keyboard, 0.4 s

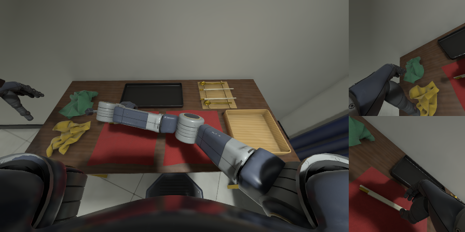R -257 557 354, 0 100 0, -1 0 100, 30, tips 15 24 124, 21 69 125, 4 69 126, -12 69 122, -28 71 109. L -545 361 280, 0 100 0, 29 0 -96, 96, tips 15 12 123, 21 -106 124, 4 -106 125, -13 -107 122, -28 -104 102. Base. Head 0 57. Camera 624, 0 84 54, 100 0 0

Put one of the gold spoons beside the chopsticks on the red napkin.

R> d67 r15 w18
